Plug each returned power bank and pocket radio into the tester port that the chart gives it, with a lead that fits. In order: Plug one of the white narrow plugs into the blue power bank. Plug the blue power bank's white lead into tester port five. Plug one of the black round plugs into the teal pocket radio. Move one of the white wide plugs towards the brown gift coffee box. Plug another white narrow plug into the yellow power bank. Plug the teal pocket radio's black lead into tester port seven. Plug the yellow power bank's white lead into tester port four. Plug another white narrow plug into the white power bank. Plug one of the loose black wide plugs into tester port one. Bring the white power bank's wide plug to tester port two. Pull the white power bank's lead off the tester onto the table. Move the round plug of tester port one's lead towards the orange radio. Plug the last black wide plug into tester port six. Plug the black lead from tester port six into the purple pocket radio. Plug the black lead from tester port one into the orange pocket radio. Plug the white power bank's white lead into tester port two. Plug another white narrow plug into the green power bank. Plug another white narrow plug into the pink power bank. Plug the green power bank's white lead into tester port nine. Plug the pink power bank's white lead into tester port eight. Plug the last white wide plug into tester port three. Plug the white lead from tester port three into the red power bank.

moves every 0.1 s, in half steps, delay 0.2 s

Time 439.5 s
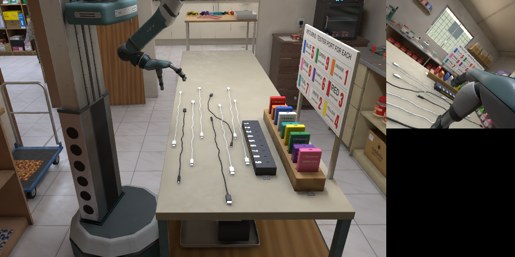C526 R476612586546588492585454477096t515488623i521606624m504606625e488516579

hold
Rm500498500
Ri498500500m500481499
Ri496500500m500456485
Ri495500500m501446462
Rm502460457
Ri498500500m502483470
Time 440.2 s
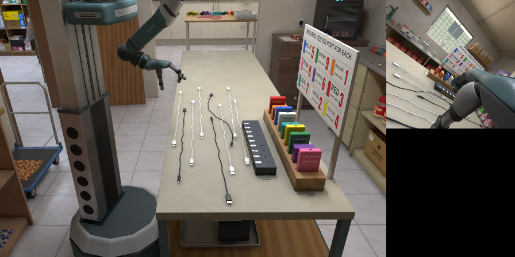C526 R476612586546588492585454477080t515488623i517606624m504560608e488516579

Rm501496488
Rm500499494
Rt500501500i500499500m500500495
R511498485507508504500t500512501i500489501
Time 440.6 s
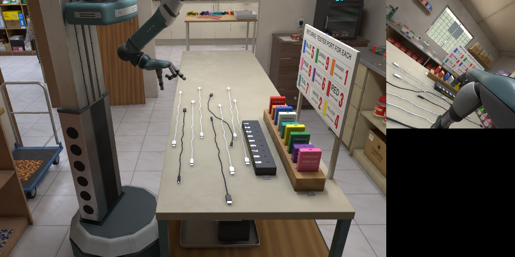C526 R476612586546588492585454477071t515488623i516605624m506544578e488516579

R528498462517520510500t500513501i500487501
R542498444522528515500t500514501i500485501
R548496436525530517500t500513500i500486500
R548496435527532518500t500513500i500487500
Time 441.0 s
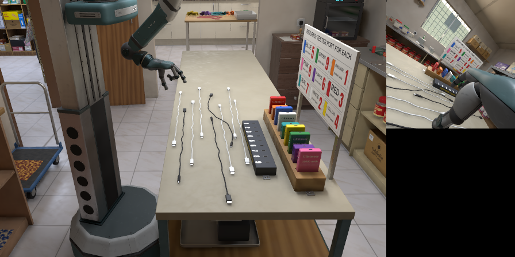C526 R481612580540592497584462462051t515501624i516591625m506544574e487505573

R547496433529532517500t500513500i500488500
R547496431527532516500t500511500i500488500
R547496431527530516500t500510500i500488500
R542496438524528515500t500509500i500495500
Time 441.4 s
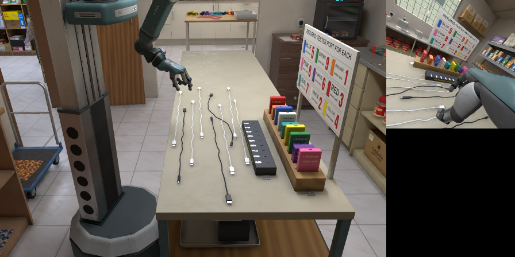C526 R492612566529595508575483437027t515517625i516574625m506544574e482485563

R534496446520524514500t500509500i500495500
R522498464513516509500t500503499i500494499
R508498484t501514496i502482495m500500498
Rt500505499i500495499m500500499
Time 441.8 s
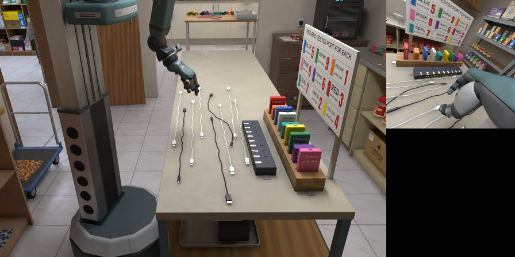C526 R499612556523595519564500423013t515527624i516566625m506543574e477475560

Rt501513497i501491497m500500498
Rt499495502i498509503m500500502
R500500498500500500500m500500502
hold
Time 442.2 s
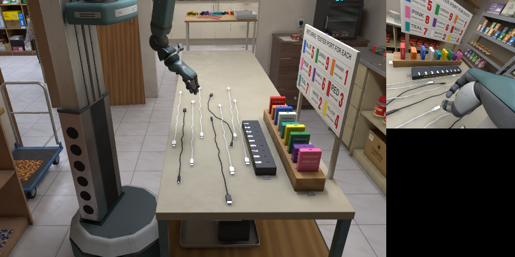C526 R499611555523596519564500423000t516536622i516557623m506543573e477475559

Re497498503
hold
Re493498504
Re491498506
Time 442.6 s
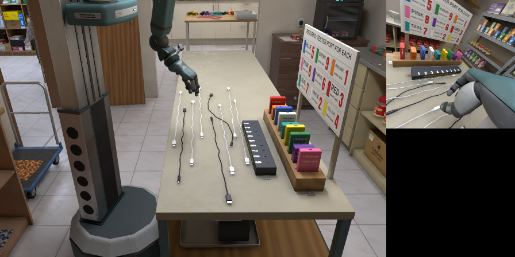C526 R499611555523596519564500423010t515529624i515564626m506544575e476475559

Re487496507
Re487496507
R500498502e486496510
Re482496511
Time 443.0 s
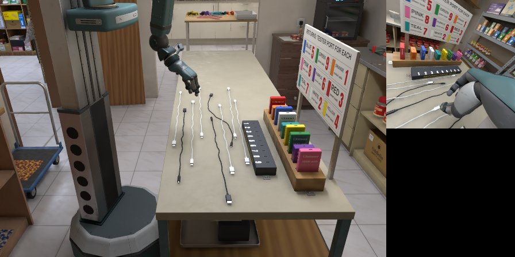C526 R499611555523596519564500423010t515529624i515565626m506544575e474474561

Re480498511
Re478498512
Re476498512
Re475498515
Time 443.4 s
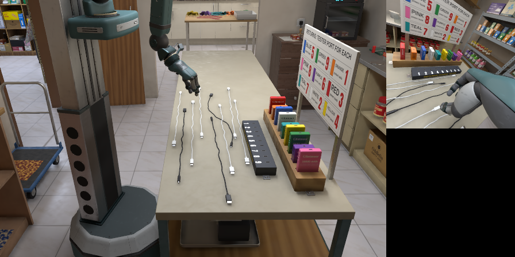C526 R499611555523596519564500423010t515529624i515565626m506544575e470474563

Re473498515
Re471500516
Re469500516
Re469502516
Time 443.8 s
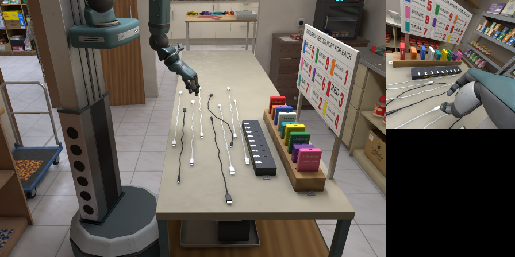C526 R499611555523596519564500423010t515529624i515565626m506544575e464474566

R500500500e469502516
Re467504518
R500500500e466504519
Re464506519
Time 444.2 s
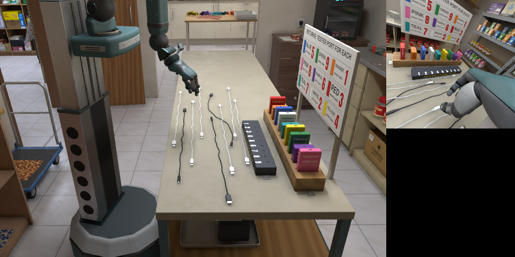C526 R499611555523596519564500423010t515529624i515565626m506544575e457474570

Re467506518
Re475506515
Re480506511
R500502500e484506508
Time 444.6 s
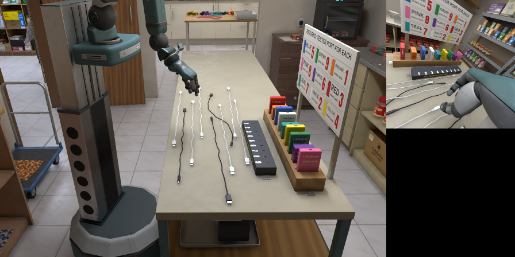C526 R499611555523596519564500423010t515529624i515565626m506544575e450476574

Re487506507
hold
hold
hold
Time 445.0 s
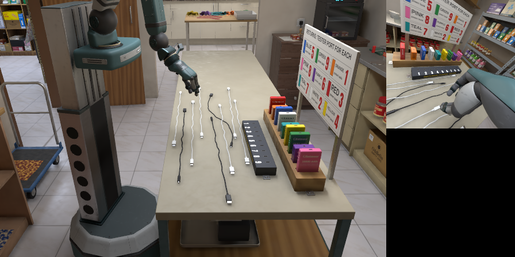C526 R499611555523596519564500423010t515529624i515565626m506544575e447477575

hold
B500500499
B499500494
B497500486
B494500476
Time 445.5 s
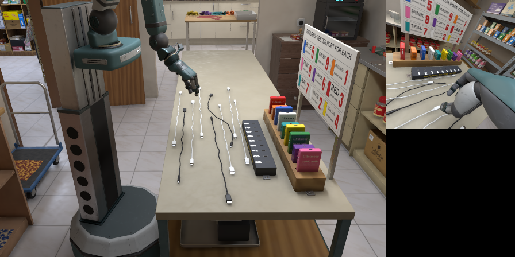C526 R499611555523596519564500423010t515529624i515565626m506544575e447477575

R498500499 B492500467
B491500459
B489500451
B488501444
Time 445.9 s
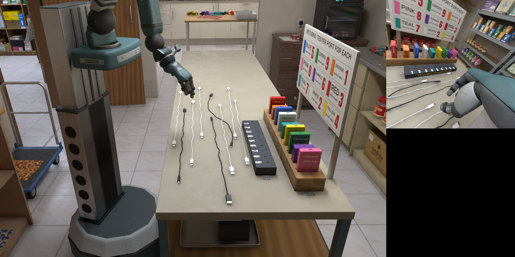C526 R492611547524596517557500418010t515529624i515565626m506544575e442477571

R500500498 B486501437
B485501432
B483501427
R498500500 B483501423
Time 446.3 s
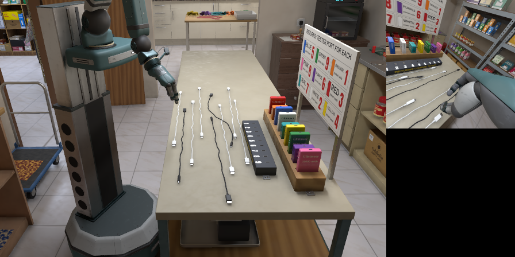C526 R476611532527596512542500409010t515529624i515565626m506544575e429477564

B482501420
B482501419
B481502418
B481502417
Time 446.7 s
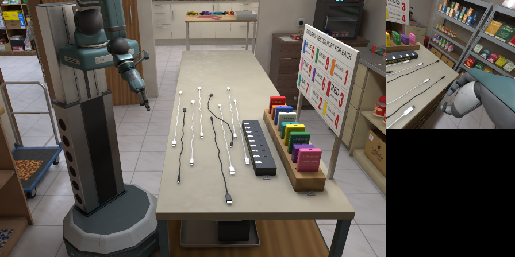C526 R450611517529596506520500402010t515529624i515565626m506544575e412477559

B482502419
B483502422
B483501426
B484501430
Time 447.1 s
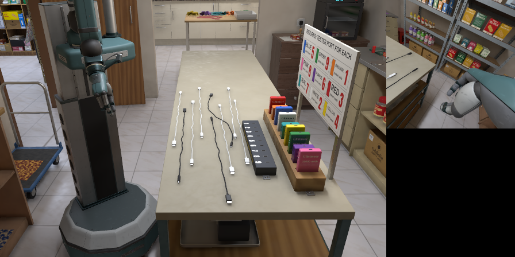C526 R420611508529596499495500400010t515529624i515565626m506544575e394477558

B485501434
B486501439
B488501447
R500500500 B490501454
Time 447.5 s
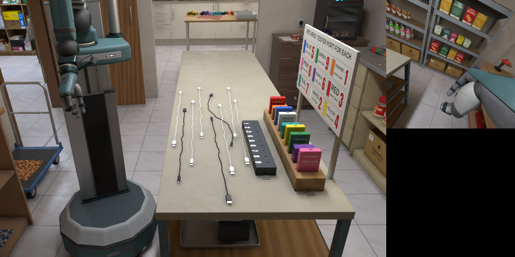C526 R394611507528596493475500403010t515529624i515565626m506544575e379477561

B492501463
R502500500 B494501471
B495501480
B497501489
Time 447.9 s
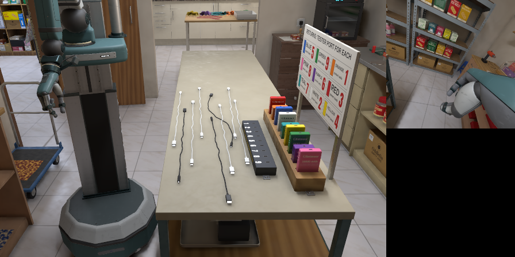C526 R378611509527596489462500407010t515529624i515565626m506544575e370477564

R500500500 B502501496
B514501500
B529501499
B543500496
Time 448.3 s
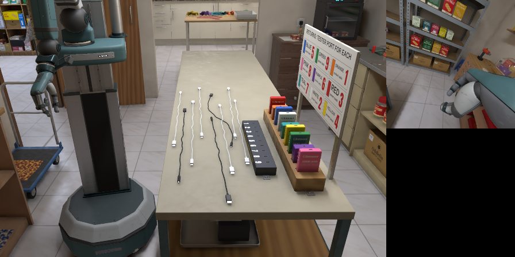C526 R375611509527595488460500408010t515529624i515565626m506544575e370477562

B552500495
B556500497
B554500497
B547500497
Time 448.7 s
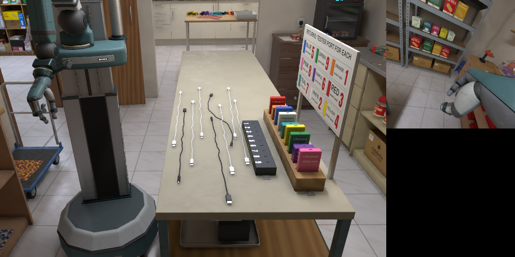C526 R379611490527596488460500408010t515529624i515565626m506544575e374477542

B535500498
B520500498
B507500500
B501500507
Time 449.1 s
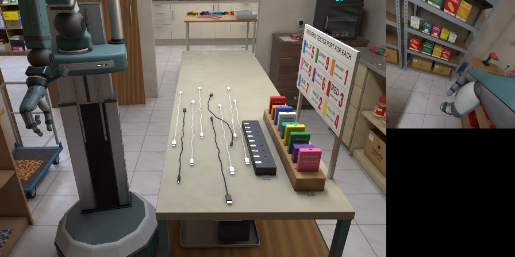C526 R383612472527596489460500408010t515529624i515565626m506544575e377477527

B501500516
B502500525
R501502498 B504500531
R502500501 B505500538
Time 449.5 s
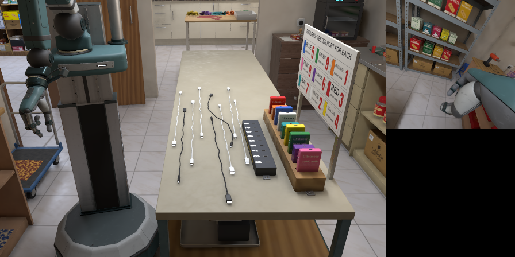C526 R385611471527596489462500407010t515529624i515565626m506544575e380477526

B506500543
B507500549
B508500555
B509500561
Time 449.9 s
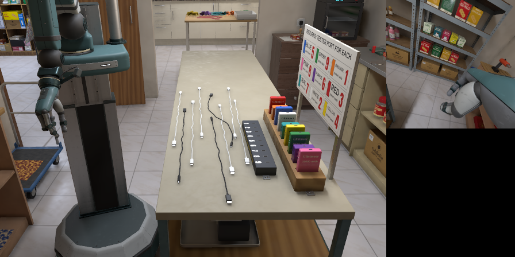C526 R400611471529595492474500404010t515529624i515565626m506544575e389477524

B509500565
B510501570
B510501574
B511501577
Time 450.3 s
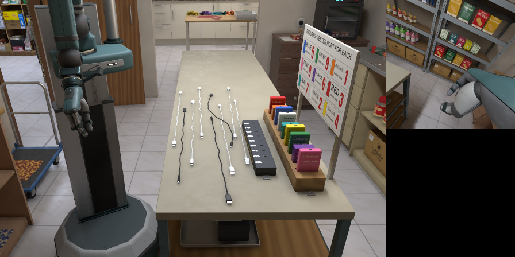C526 R423611474530596498492500400010t515529624i515565626m506544575e402477524

B511501579
B512501582
R502500501 B512501583
B512501584
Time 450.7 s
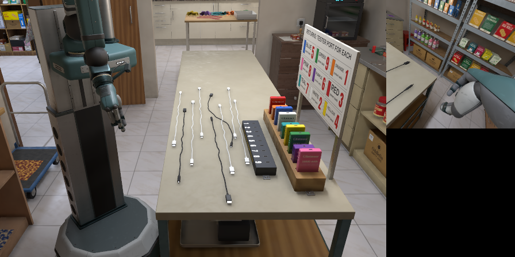C526 R450611483529596505516500401010t515529624i515565626m506544575e418477527

B512501585
B512501584
B511501582
B511501580
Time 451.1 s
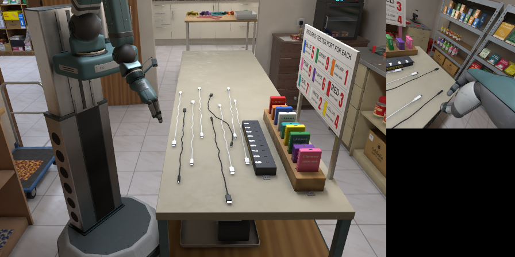C526 R476611501527595512540500408010t515529624i515565626m506544575e434477535

B511501577
B510501574
R500500500 B510501570
B509501565
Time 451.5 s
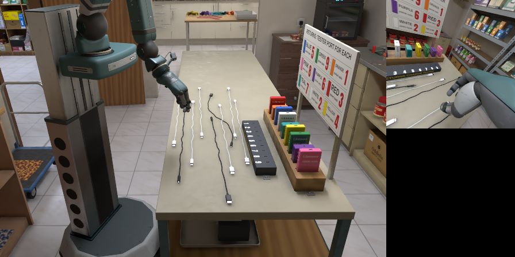C526 R496611522524595518561500421010t515529624i515565626m506544575e447477545

B509501560
B508501555
R500500500 B507501549
B506501543
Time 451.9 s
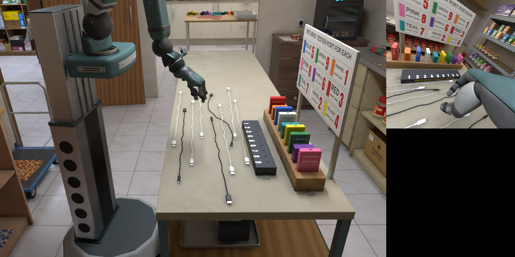C526 R508611543520595522575500434010t515529624i515565626m506544575e455477556

B505501536
R500500498 B504501529
B503501522
B502501515
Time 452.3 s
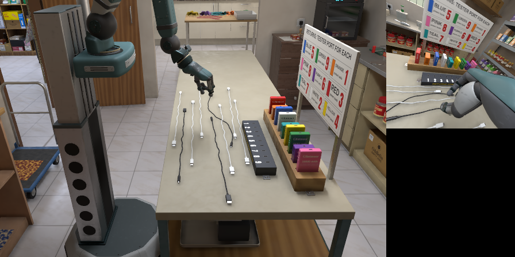C526 R513612556517596524582500443010t515529624i515565626m506544575e458477562

B500501507
hold
hold
hold
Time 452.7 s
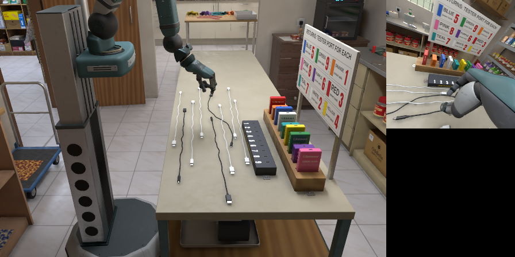C526 R514612560516596525584500446010t515529624i515565626m506544575e459477564

hold
R515512527500492500500 B500500500
R531526558500484500500
R544536578502480500500
